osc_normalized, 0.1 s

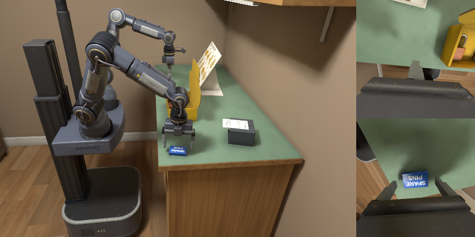R 439 -368 36, 0 0 -100, 98 -22 0, 104. L 459 237 142, 0 0 -100, -1 -100 0, 0. Base. Camera 330 -1160 626, 12 86 -50, 99 -12 2

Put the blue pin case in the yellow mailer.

[0.002, -0.004, -0.037, 0.000, 0.000, 0.000, -0.59, -0.001, 0.000, -0.003, 0.000, 0.000, 0.000, 1.00, 0.000, 0.000, 0.000]
